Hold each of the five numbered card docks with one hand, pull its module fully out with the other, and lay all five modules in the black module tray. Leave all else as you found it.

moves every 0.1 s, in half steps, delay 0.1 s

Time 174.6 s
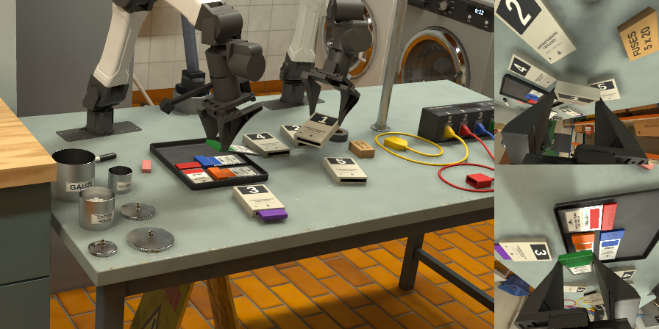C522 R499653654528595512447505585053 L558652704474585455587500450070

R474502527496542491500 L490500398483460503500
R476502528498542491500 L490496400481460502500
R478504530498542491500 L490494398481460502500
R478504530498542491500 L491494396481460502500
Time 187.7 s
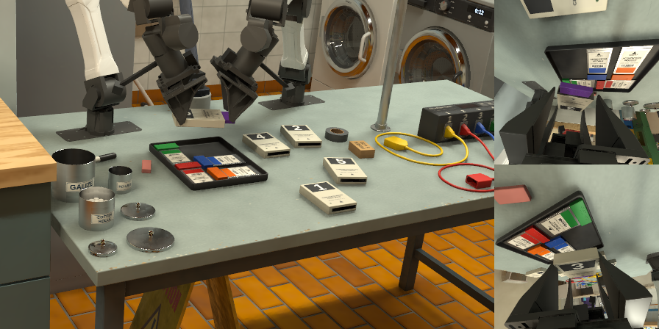C522 R477651685554584512477500597070 L500647690442581488515496401072

L492524500
hold
hold
L494516501502504502468
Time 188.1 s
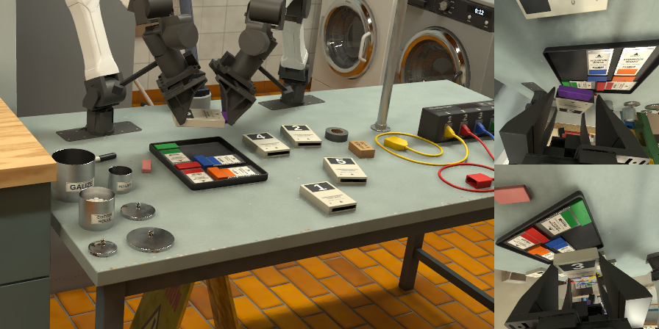C522 R477651685554584512477500597070 L499649690442581488515496401072

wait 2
L496514501
R504494503501498494500 L504512501502502498500
R479500502499500504500 L537510510506496491500
R453508501499504516500 L574506519508490479500
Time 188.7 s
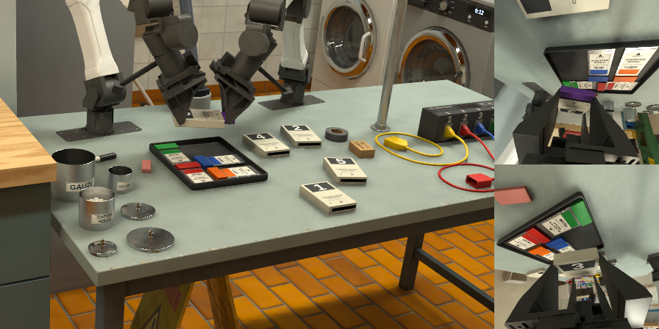C522 R477651685553584512477501597070 L500649690442581489515497401053

R426514501499508526500 L605508528514486472500
R401518504501510535500 L636512536518482463500
R373522504501510545500 L670514547521478455500
R350526506501512555500 L700518559527474448500
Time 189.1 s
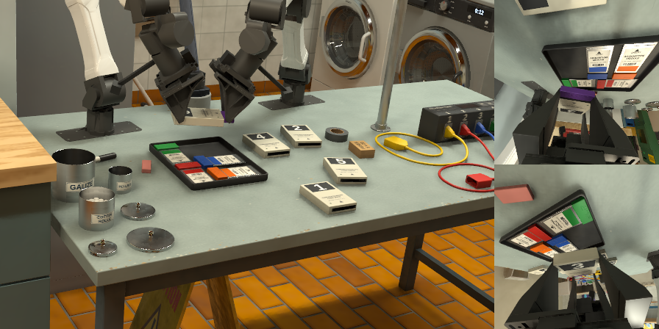C522 R475649684555583511479502598070 L501648689442581487515495401053

R342522502500512559500 L713520566531474447500
R340518502500512559500 L721522576535474448500
R363516511 L697522575
R407508514502504541500 L628512555524482464500
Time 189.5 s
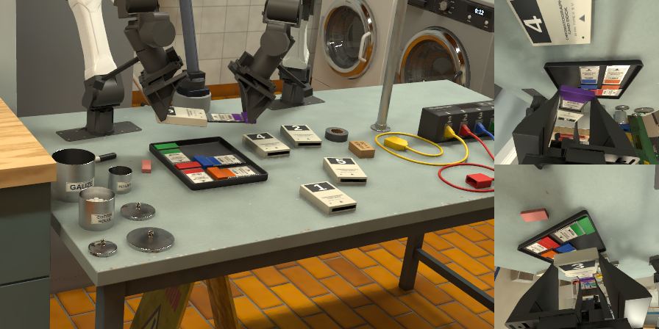C522 R463650681548587507483502599069 L519649692451586487521498402053

hold
hold
hold
hold
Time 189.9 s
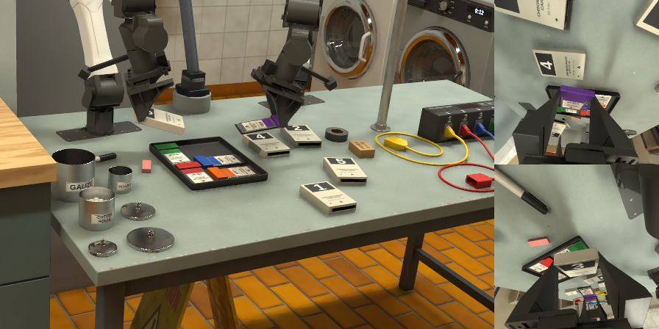C522 R455651684536593509484497599070 L529651696461592492527503404053

R519496479494508499500 L500488508
R538500465493516496500 L494488507498502498500
R561502451491528492500 L469492500493498503500
R574502448492536490500 L442500496488494510500
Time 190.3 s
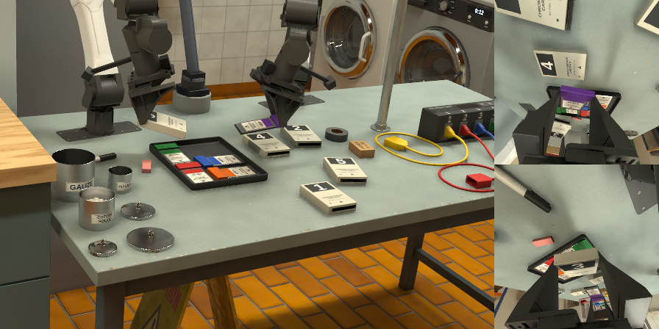C522 R458652681536593505491498600070 L528651696461592492527503404053

R581500445492540488500 L409510498484488517500
R581498443492540488500 L389514502485482523500
R583498442490540488500 L379516504484480527500
R585500442490540488500 L381516502484480529500
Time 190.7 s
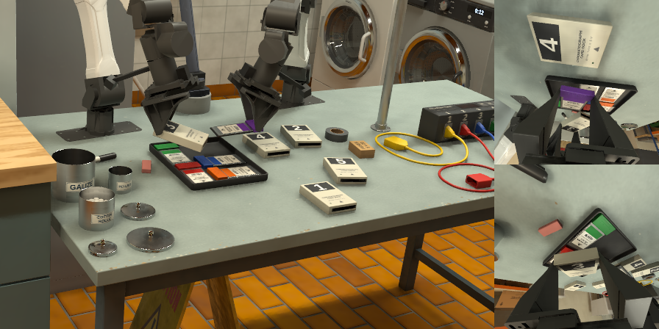C522 R471654672539592493517501599070 L512655696454587482535499407053

R585502442491540486500 L403518503485482525500
R585500442493542486500 L429520500488486518500
R583498442491542486500 L458526504494492509500
R585494442491542486500 L481528504499496504500
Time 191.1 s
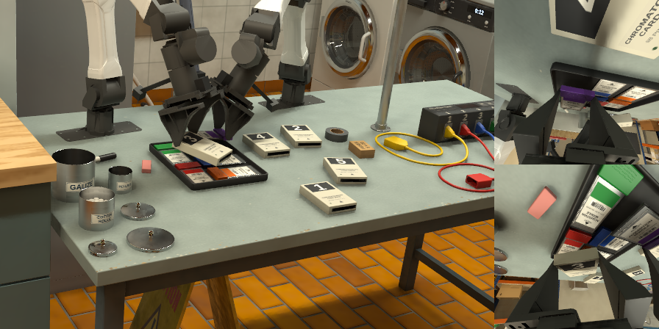C522 R484657663540589479542502591070 L496662696446579471546499411053

R585494442491542486500 L493522503
R586492440491542486500
R586494440491540486500
R588494440491542486500
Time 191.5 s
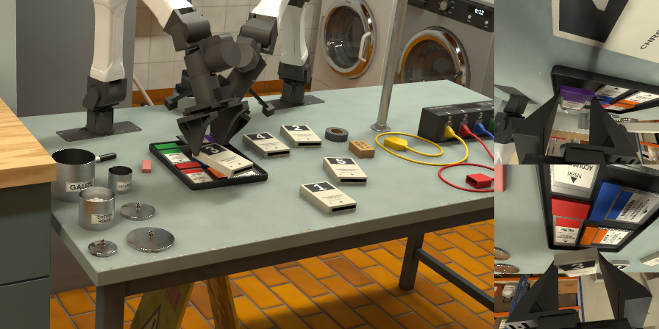C522 R496658654537587466565502576070 L495664696445578470546498411053

R588496440491542486500
R587496442491542486500
R582500447492542488500
R577504453494540491500
